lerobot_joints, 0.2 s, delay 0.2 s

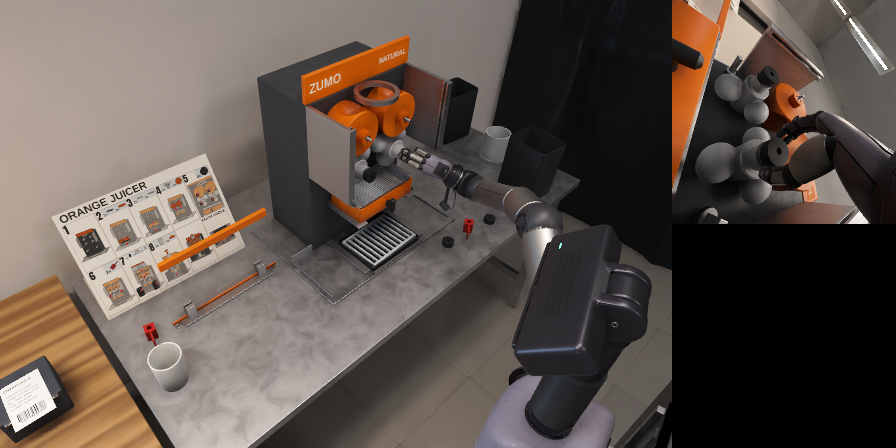R joints 134 46 -18 59 -72 77 -6, 617 -493 1021, 99 -17 0, 13 76 63, 43, tips 13 11 104, 20 67 106, 6 67 105, -9 34 55. Torso joints 606. Base. Camera 80 476 1775, 47 -57 -68, -78 -63 0
{"j1.pos": 133.7, "j2.pos": 46.5, "j3.pos": -17.5, "j4.pos": 59.3, "j5.pos": -72.0, "j6.pos": 76.5, "j7.pos": -6.3, "grip.pos": 53, "thumb_x.pos": 12.7, "thumb_y.pos": 11.3, "thumb_z.pos": 104.5, "index_x.pos": 20.0, "index_y.pos": 66.7, "index_z.pos": 105.5, "middle_x.pos": 5.6, "middle_y.pos": 66.8, "middle_z.pos": 105.1, "ring_x.pos": -8.8, "ring_y.pos": 34.1, "ring_z.pos": 55.3, "t1.pos": 605.6, "forward.pos": 0.0, "left.pos": 0.0, "turn_left.pos": 0.0}

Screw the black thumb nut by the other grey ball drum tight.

{"j1.pos": 136.1, "j2.pos": 32.6, "j3.pos": -38.4, "j4.pos": 54.7, "j5.pos": -90.3, "j6.pos": 73.4, "j7.pos": -30.3, "grip.pos": 54, "thumb_x.pos": 12.7, "thumb_y.pos": 11.4, "thumb_z.pos": 104.5, "index_x.pos": 20.0, "index_y.pos": 66.9, "index_z.pos": 105.5, "middle_x.pos": 5.6, "middle_y.pos": 66.9, "middle_z.pos": 105.0, "ring_x.pos": -8.8, "ring_y.pos": 34.1, "ring_z.pos": 55.4, "t1.pos": 605.3, "forward.pos": 0.2, "left.pos": 0.1, "turn_left.pos": 0.0}
